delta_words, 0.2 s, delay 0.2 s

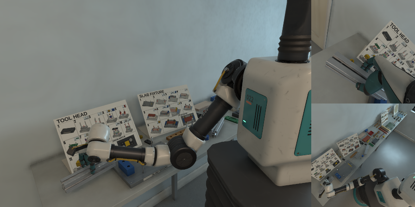R -308 549 708, 0 100 0, -72 -1 69, 38, tips 16 20 124, 24 73 125, 5 73 125, -10 41 57, -21 40 52. Base. Camera 664, -1 35 94, 100 4 0

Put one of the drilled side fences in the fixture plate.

R right 35 up 67 away 52 cw 2 close 14t504542483i498477493m500478491r499503499l500501499 B500500500
